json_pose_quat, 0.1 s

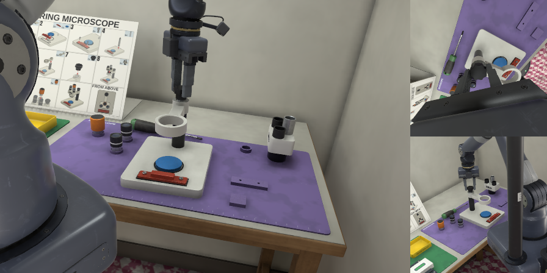R 528 88 949, -1 0 -100, -38 -92 0, 37. Base. Camera -58 -331 1177, 78 46 -43, 54 -84 9
{"arm": {"position": [0.528, 0.088, 0.949], "rotation": [0.001, -0.981, 0.196, 0.003], "gripper": 0.037}, "base": [0.000, 0.000, 0.000]}

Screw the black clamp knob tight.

{"arm": {"position": [0.529, 0.088, 0.949], "rotation": [-0.002, -0.898, 0.439, 0.000], "gripper": 0.027}}
